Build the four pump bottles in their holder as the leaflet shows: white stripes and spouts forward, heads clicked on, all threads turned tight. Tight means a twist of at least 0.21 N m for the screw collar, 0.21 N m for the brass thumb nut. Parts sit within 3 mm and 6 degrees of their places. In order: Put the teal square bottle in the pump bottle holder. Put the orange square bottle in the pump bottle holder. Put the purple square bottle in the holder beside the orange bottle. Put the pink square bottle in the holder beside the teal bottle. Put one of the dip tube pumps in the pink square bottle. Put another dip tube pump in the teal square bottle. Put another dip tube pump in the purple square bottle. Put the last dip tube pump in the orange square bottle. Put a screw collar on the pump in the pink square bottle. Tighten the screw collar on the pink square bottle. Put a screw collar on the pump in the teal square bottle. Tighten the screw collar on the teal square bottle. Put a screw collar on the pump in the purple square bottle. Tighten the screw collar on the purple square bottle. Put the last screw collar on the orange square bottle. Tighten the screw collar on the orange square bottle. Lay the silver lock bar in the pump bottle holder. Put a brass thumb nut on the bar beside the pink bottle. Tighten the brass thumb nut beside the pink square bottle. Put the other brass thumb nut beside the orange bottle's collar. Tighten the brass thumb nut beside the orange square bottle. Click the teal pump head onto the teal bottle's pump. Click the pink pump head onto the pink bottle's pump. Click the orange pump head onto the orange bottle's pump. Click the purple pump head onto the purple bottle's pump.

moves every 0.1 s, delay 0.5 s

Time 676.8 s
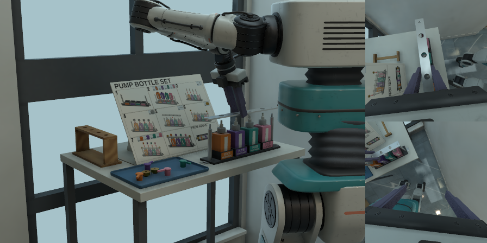C512 R643514642500600500599500513128e711460615 L550580656530592525564500423031e473495595

L500507500
L500507500
L500507500
L500507500
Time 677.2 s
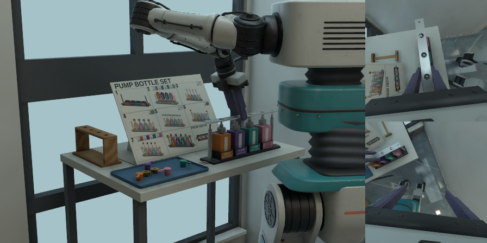C512 R643514642500600500599500513128e711460615 L550583656530592525564500423031e473496596

L500506500
L500503500
hold
hold
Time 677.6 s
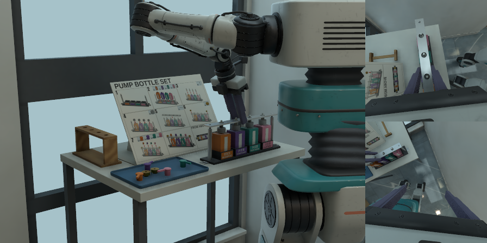C512 R643514642500600500599500513128e711460614 L550586656530592525564500423031e474497596

L500501500500500500510
hold
hold
hold
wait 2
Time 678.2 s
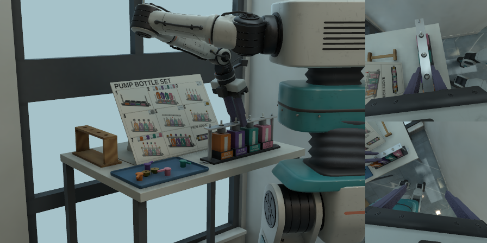C512 R643514642500600500599500513128e711460614 L550588656530592525564500423031e474498597

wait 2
L500488499e500492497
L497477497500500500496
L487471490499500502500
L475472481497500503500
L463485470496500504500
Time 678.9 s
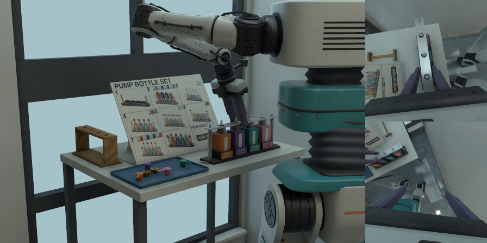C512 R643514642500600500599500513128e711460614 L550588656530592525564500423041e474498597

L455501463495500505500
L451512461495500506500
L450517461495500506500
L451519460494500506500
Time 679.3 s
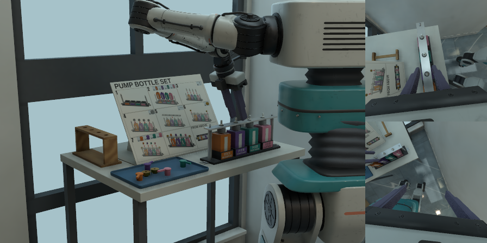C512 R643514643500600500599500513128e711460614 L547580654529592525564501423041e472495592

L451519460494500506500
L450519461495500507500
L450519461495500507500
L450518461494500507500
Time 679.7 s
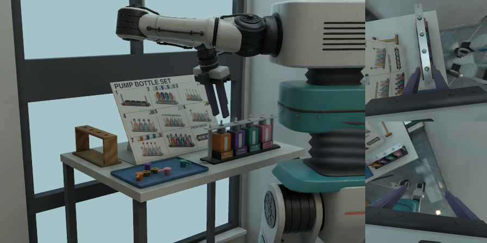C512 R643514642500600500599500513128e711460614 L532577641524595520564500423037e465502570

L450518460494500506500
L451519461495500506500e518509463
L453520462495500506500e517508470
L457522466495500506500e513503478
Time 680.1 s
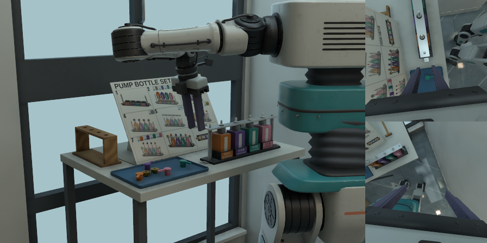C512 R643514642500600500599500513128e711460614 L508586622515598513564500423037e467514545

L464523472496500505500e509499485
L477521482497500504500e504499493
L488517490
L495509496
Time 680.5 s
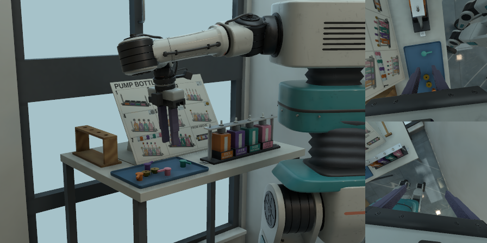C512 R643514642500600500599500513128e711460614 L487594605507600506564500423037e474519526

L498503499
hold
hold
L500505500
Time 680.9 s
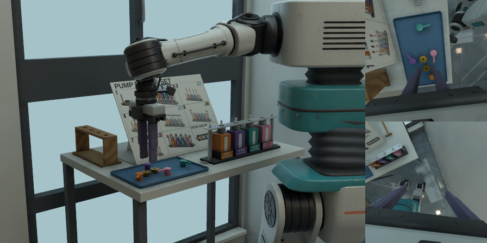C512 R643514642500600500599500513128e711460615 L472603593501600501564500423037e479520519

L500511500
L500514500
L500513500
L500511500
